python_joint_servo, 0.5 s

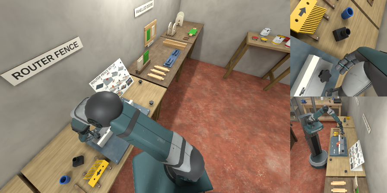R joints -60 48 97 19 -63, 353 460 158, 44 -31 -84, -36 80 -48, 49, tips 15 15 124, 21 79 125, 4 79 125. Torso joints 830. Base. Camera 15 160 925, 62 -11 -78, -17 -99 0
arm.servo_j([-1.046, 0.837, 1.699, 0.333, -1.102])
arm.gripper.move(0.049)
arm.move_thumb(0.015, 0.015, 0.124)
arm.move_index(0.021, 0.079, 0.125)
arm.move_middle(0.004, 0.079, 0.125)
torso.move(0.830)
base.move(0.000, 0.000, 0.000)

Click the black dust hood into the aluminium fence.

arm.servo_j([-1.245, 0.995, 1.379, 0.661, -1.514])
arm.gripper.move(0.048)
